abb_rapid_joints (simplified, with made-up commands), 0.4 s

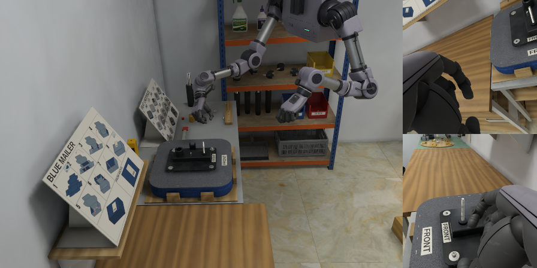R joints 32 -6 58 44 -67 -27, 598 -49 221, -22 52 -83, 87 49 8, 26, tips 16 18 109, 23 74 110, 5 43 74, -11 40 66, -27 38 60. L joints -14 25 134 16 -81 17, 390 331 338, 0 0 -100, -100 0 0, 13, tips 16 -27 108, 23 -66 109, 5 -44 74, -11 -40 66, -27 -38 59. Torso joints 647. Base. Camera 1277 1406 1143, -34 -78 -52, -90 44 -7
T_ROB_R: MoveAbsJ [31.8,-5.6,57.7,44.2,-67.2,-27.0], v10, fine, tool0;
T_ROB_R: g_MoveTo 25.6;
T_ROB_R: Set_thumb [15.5,18.3,108.6];
T_ROB_R: Set_index [23.4,74.4,109.7];
T_ROB_R: Set_middle [5.0,43.4,74.2];
T_ROB_R: Set_ring [-11.3,40.3,65.9];
T_ROB_R: Set_little [-27.1,37.7,59.5];
T_ROB_L: MoveAbsJ [-14.2,25.1,134.4,15.6,-80.8,17.3], v10, fine, tool0;
T_ROB_L: g_MoveTo 12.8;
T_ROB_L: Set_thumb [15.7,-27.0,108.2];
T_ROB_L: Set_index [22.6,-65.7,109.4];
T_ROB_L: Set_middle [5.0,-43.9,73.7];
T_ROB_L: Set_ring [-11.3,-40.0,65.7];
T_ROB_L: Set_little [-27.1,-37.9,59.1];
Set_torso [646.9];
Set_base [0.0,0.0,0.0];

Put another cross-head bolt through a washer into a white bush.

T_ROB_R: MoveAbsJ [28.4,-1.6,64.0,37.1,-70.6,-8.2], v200, fine, tool0;
T_ROB_R: g_MoveTo 25.8;
T_ROB_R: Set_thumb [15.6,18.1,108.6];
T_ROB_R: Set_index [23.5,73.7,109.6];
T_ROB_R: Set_ring [-11.4,40.2,65.8];
T_ROB_R: Set_little [-27.2,37.6,59.3];
T_ROB_L: MoveAbsJ [-14.1,25.0,134.4,15.5,-80.9,17.3], v10, fine, tool0;
T_ROB_L: Set_thumb [15.6,-27.6,108.2];
T_ROB_L: Set_index [22.5,-66.0,109.4];
T_ROB_L: Set_middle [5.0,-43.9,73.8];
T_ROB_L: Set_ring [-11.5,-40.0,65.8];
T_ROB_L: Set_little [-27.2,-37.9,59.2];
Set_base [0.1,0.1,0.0];
